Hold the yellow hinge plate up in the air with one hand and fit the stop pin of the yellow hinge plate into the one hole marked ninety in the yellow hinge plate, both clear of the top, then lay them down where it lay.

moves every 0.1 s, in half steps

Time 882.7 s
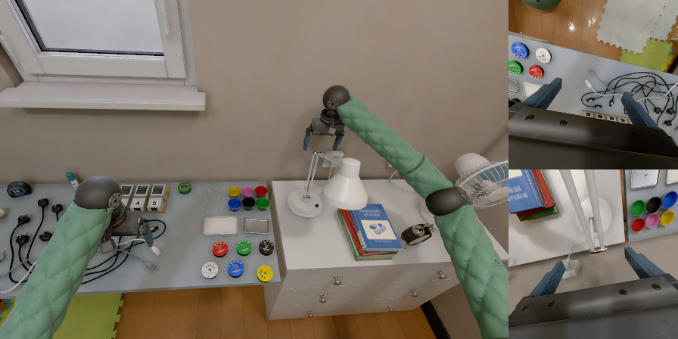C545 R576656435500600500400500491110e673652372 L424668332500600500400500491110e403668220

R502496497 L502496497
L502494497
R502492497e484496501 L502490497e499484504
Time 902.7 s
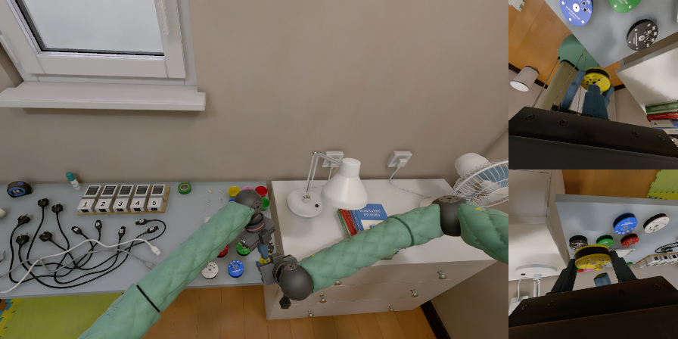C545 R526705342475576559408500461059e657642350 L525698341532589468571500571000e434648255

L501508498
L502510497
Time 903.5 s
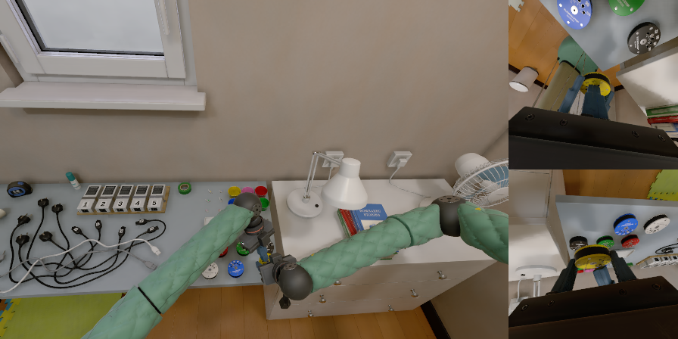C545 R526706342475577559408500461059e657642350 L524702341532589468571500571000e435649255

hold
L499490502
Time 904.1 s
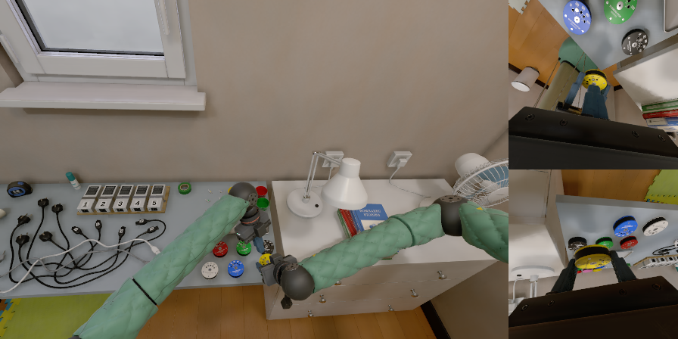C545 R526707342473576558409500458059e658641350 L521695345532589468571500571000e433646257

R501536498500478500500e511490508 L457448541
R501542498500472500500e513486509 L461456539
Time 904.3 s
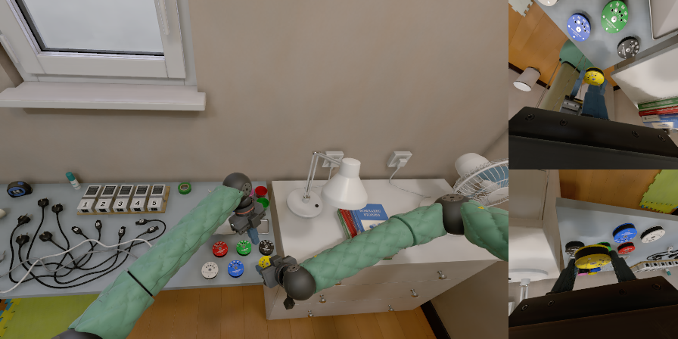C545 R526712342467576555414500448059e659641350 L515688351532589468571500571000e432643259

R502546497500470500500e516488509 L467464533
R503548495499470502500e513490506 L477476523
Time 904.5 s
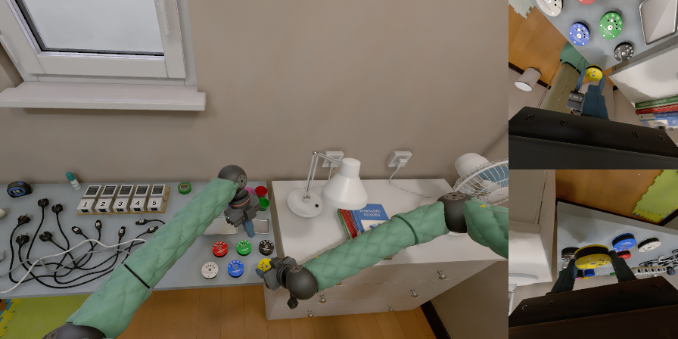C545 R526718342461576551421500439059e661639351 L511685354532589468571500571000e431642261

R501548496499470502500 L484482516
R500542497500480500500 L494490505
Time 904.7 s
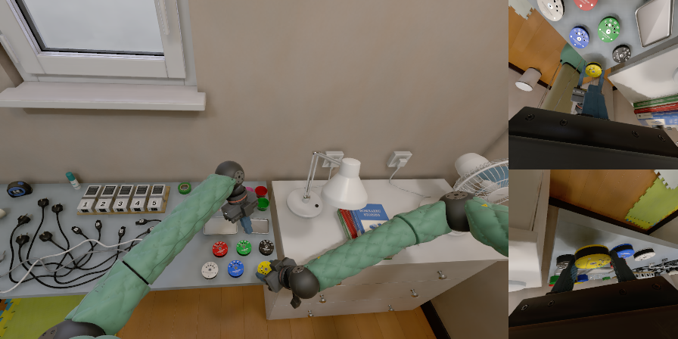C545 R526723342455576547427500431059e663639352 L510684356532589468571500571000e431641263

R502538497500490500500
R502528497
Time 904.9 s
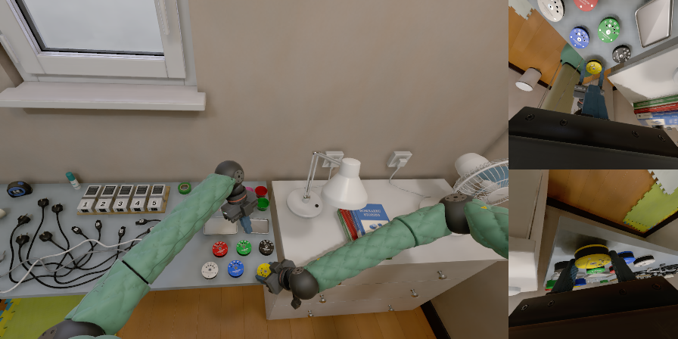C545 R526727341455576546429500430059e663640351 L509684356532589468571500571000e431640263

R502518497e490504498
R501510498e489498502
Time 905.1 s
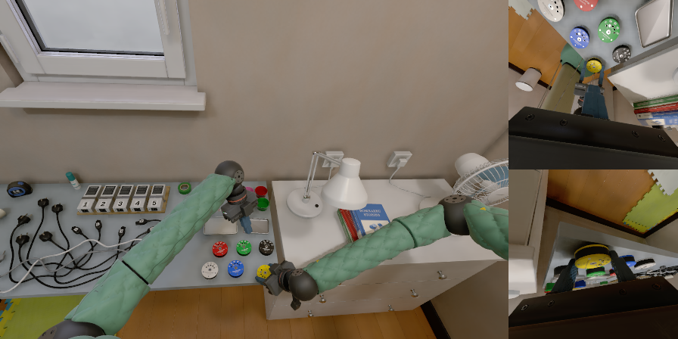C545 R526729341454576545429500429059e663641350 L509684356532589468571500571000e431640263

R503504500e493500500
Re494502498
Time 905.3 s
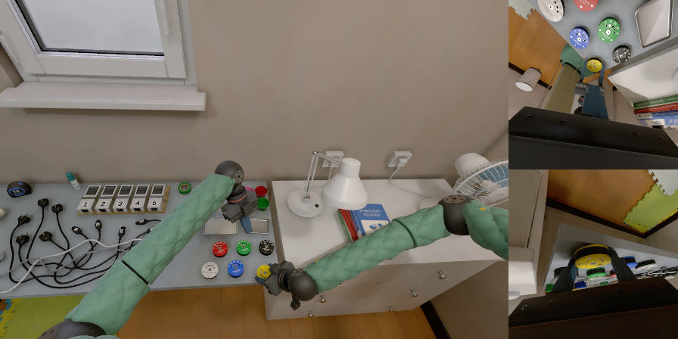C545 R526730341454576545429500429059e663641350 L509684356532589468571500571000e431641263

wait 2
R501498498500500500513
hold
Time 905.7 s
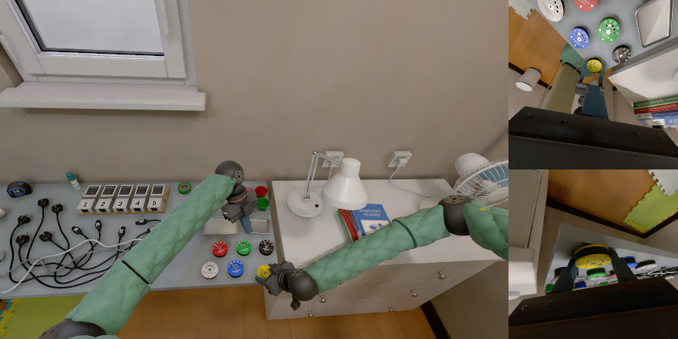C545 R526730341454577545429500429059e663641350 L509684356532589468571500571000e431640263

hold
hold
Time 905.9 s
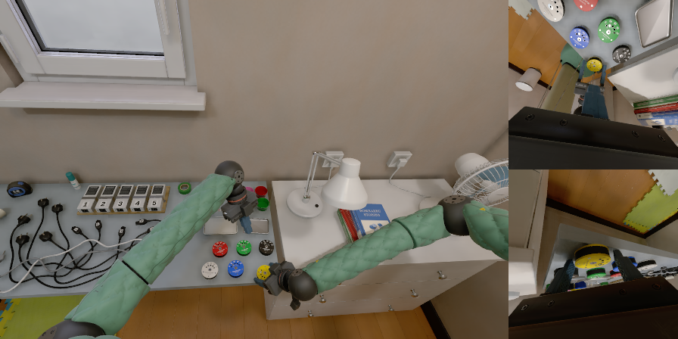C545 R526730341454577545429500429072e663641350 L509684356532589468571500571000e431640263

hold
hold
R505488496
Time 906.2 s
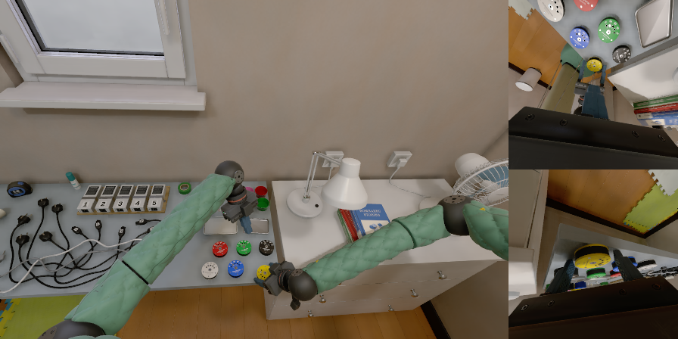C545 R526730341454577545429500429072e663641350 L509684356532589468571500571000e431640263

R507474493
R514454488500500500503
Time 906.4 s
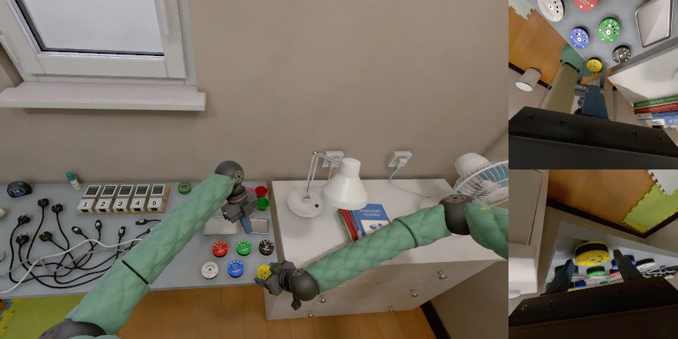C545 R526728341454577545429500429072e664640350 L509684356532589468571500571000e431640263

R523436477e515472517
R532430471500500500513e521468519
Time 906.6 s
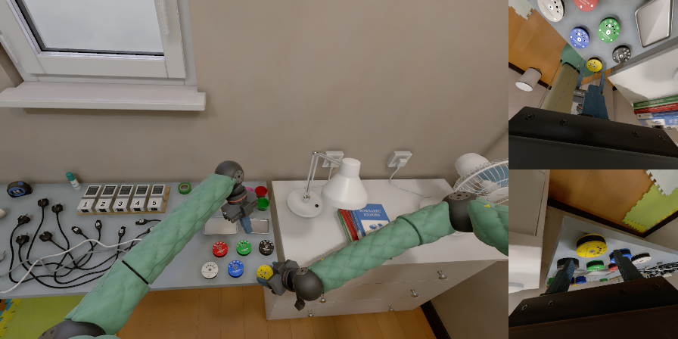C545 R528721339454577545429500429073e666638352 L509684356532589468571500571000e431641263

R534438468e521474515
R532452468500500500505
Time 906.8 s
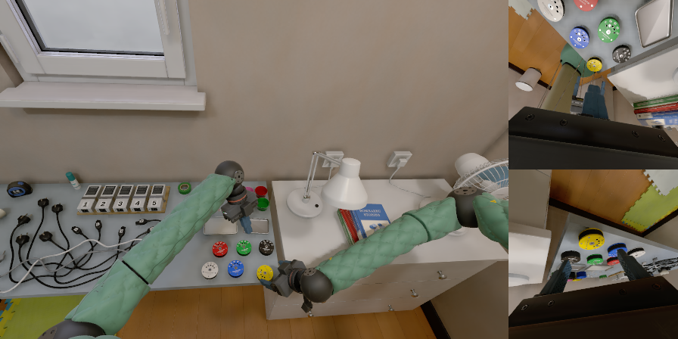C545 R532715335454577545429499429085e669635354 L509684356532589468571500571000e431641263

R524468476
R516480484
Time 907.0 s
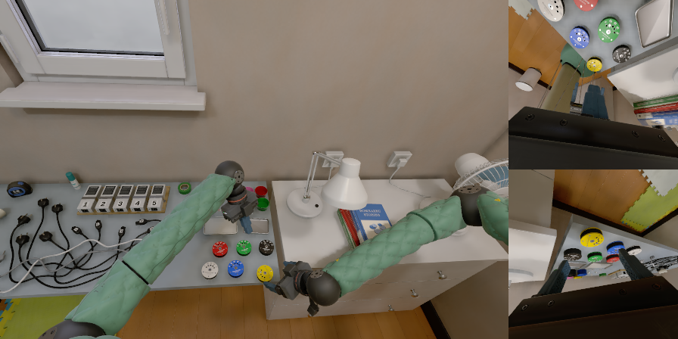C545 R535711333454577545429500429090e671634354 L510684356532589468571500571000e431641263

R508490491
hold
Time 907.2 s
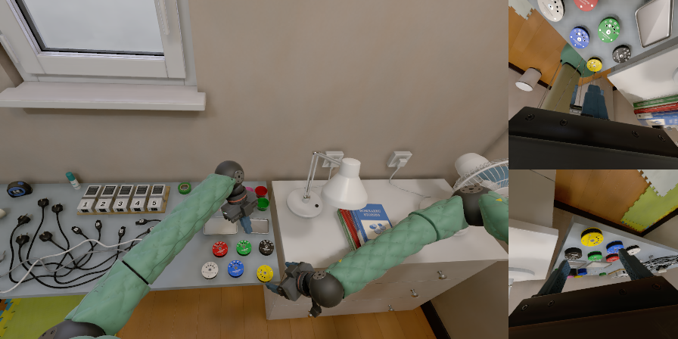C545 R535710332454577545429500429090e672634354 L509684356532589468571500571000e431641263

hold
hold
L503496500500500500540
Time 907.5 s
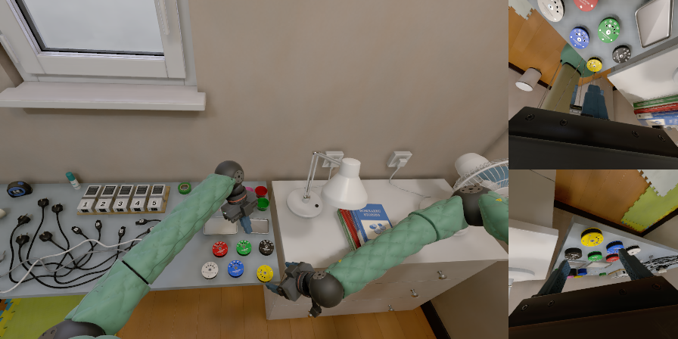C545 R535710332454577545429500429090e672634354 L509684356532589468571500571000e431641263

hold
L502496497
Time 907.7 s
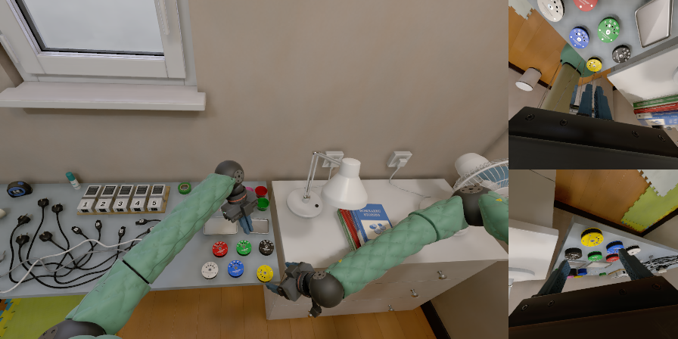C545 R535710332454577545429500429090e672634354 L509684356532589468571500571016e431641263

hold
R501498498
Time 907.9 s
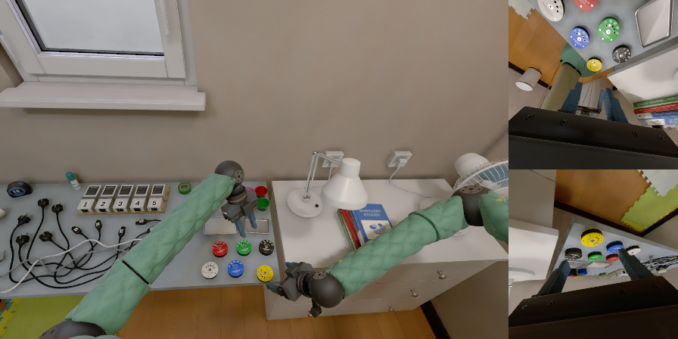C545 R535710332454577545429500429090e672634354 L509684356532589468571500571040e431641263

hold
hold
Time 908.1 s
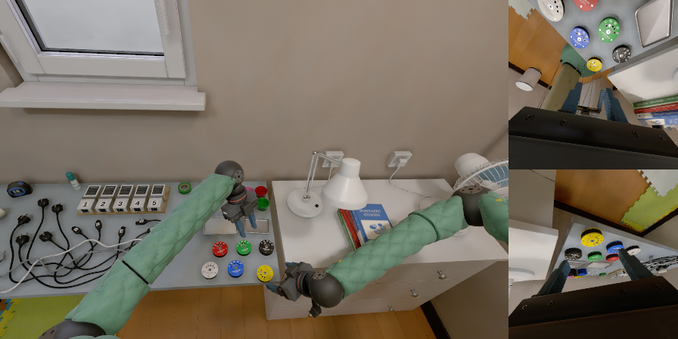C545 R535710332454577545429500429090e672634354 L509684356532589468571500571040e431641263

hold
hold
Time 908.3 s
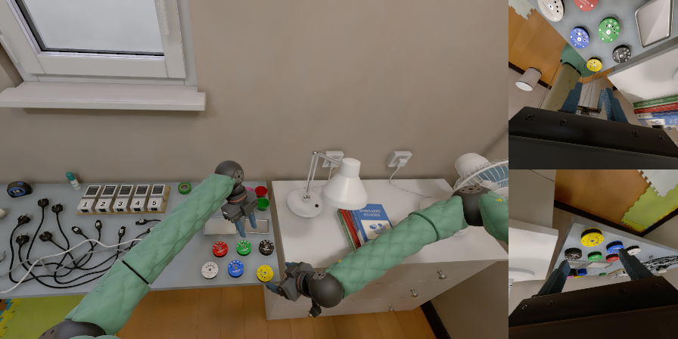C545 R535710332454577545429500429090e672634354 L509684356532589468571500571040e431641263

hold
hold
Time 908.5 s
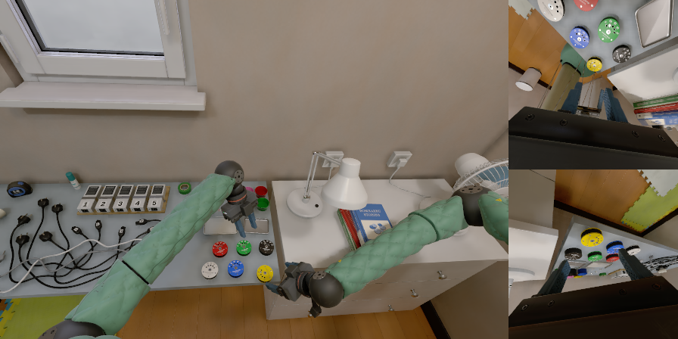C545 R535710332454577545429500429090e672634354 L509684356532589468571500571040e431641263

done
